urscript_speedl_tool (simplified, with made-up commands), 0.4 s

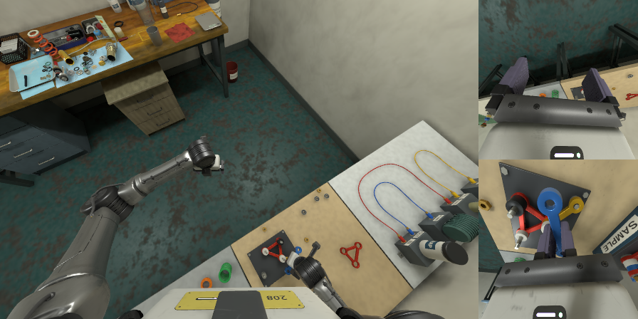R 244 828 -158, 1 100 0, 82 0 -57, 13. L -124 661 215, 0 100 0, 100 0 1, 94. Base. Camera 927, 0 93 37, 100 0 0

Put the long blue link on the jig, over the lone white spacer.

right: speedl(in_tool([-0.157, -0.161, -0.014, 0.00, -0.02, -0.90]), a=5)
right: rq_move(231)
left: speedl(in_tool([0.000, 0.000, 0.000, 0.00, 0.00, 0.00]), a=5)
left: rq_move(0)
set_base([0.000, 0.000, 0.000])
